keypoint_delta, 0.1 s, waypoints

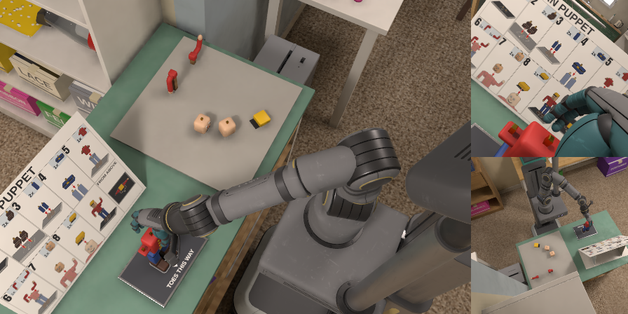R -152 1007 310, -9 99 -14, -85 -1 52, 52, tips 12 7 104, 18 72 105, 3 71 105. Base. Camera 1198, 3 89 45, 100 -3 0

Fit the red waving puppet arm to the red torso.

R498462521505501498497501502t500500500i500500500m500500500 B501500499
